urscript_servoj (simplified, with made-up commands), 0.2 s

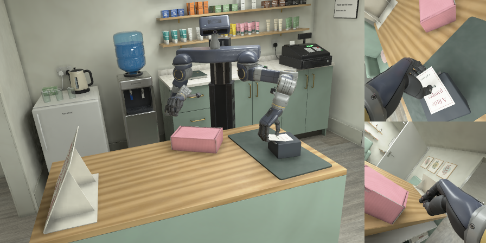R joints 102 23 -132 141 -33 -58 42, 435 -142 994, 71 1 -70, 70 1 71, 0, tips 14 50 117, 23 47 125, 4 50 124, -13 51 122, -28 53 109. L joints 47 91 -80 44 103 -89 -66, 582 387 962, -12 25 -96, -42 86 28, 39, tips 16 -25 123, 21 -76 125, 4 -82 125, -13 -79 121, -28 -86 110. Torso joints 530. Base. Camera 1920 463 1555, -87 -33 -35, -33 94 -8
right: servoj([1.7820, 0.3928, -2.3114, 2.4594, -0.5804, -1.0173, 0.7347])
right: rq_move(255)
right: set_thumb([0.014, 0.050, 0.117])
right: set_index([0.023, 0.047, 0.125])
right: set_middle([0.004, 0.050, 0.124])
right: set_ring([-0.013, 0.051, 0.122])
right: set_little([-0.028, 0.053, 0.109])
left: servoj([0.8149, 1.5894, -1.3958, 0.7638, 1.7916, -1.5540, -1.1516])
left: rq_move(151)
left: set_thumb([0.016, -0.025, 0.123])
left: set_index([0.021, -0.076, 0.125])
left: set_middle([0.004, -0.082, 0.125])
left: set_ring([-0.013, -0.079, 0.121])
left: set_little([-0.028, -0.086, 0.110])
set_torso([0.530])
set_base([0.000, 0.000, 0.0000])

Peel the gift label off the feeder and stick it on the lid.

right: rq_move(254)
right: set_thumb([0.010, 0.042, 0.119])
right: set_index([0.026, 0.055, 0.127])
right: set_middle([0.004, 0.053, 0.125])
right: set_ring([-0.012, 0.051, 0.121])
left: servoj([0.8120, 1.5887, -1.3952, 0.7649, 1.7907, -1.5522, -1.1477])
left: rq_move(147)
left: set_index([0.021, -0.077, 0.125])
set_base([0.000, 0.000, -0.0004])
